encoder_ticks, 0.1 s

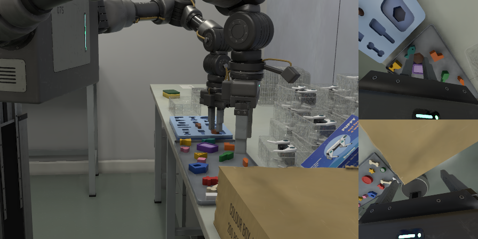R joints 110 22 -114 87 -75 19 154, 582 -206 205, 0 0 -100, 0 -100 0, 110. L joints 102 62 -124 111 -66 -2 11, 435 439 68, 0 -1 -100, 81 -58 1, 24. Torso joints 688. Camera 656 -1138 452, -21 95 -22, 98 22 2
3295,2296,755,3032,1195,2265,3795,110,3209,2749,638,3307,1301,2022,2176,24,688

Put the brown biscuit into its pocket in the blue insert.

3295,2296,755,3032,1195,2265,3794,110,3216,2814,634,3230,1289,2041,2008,0,687
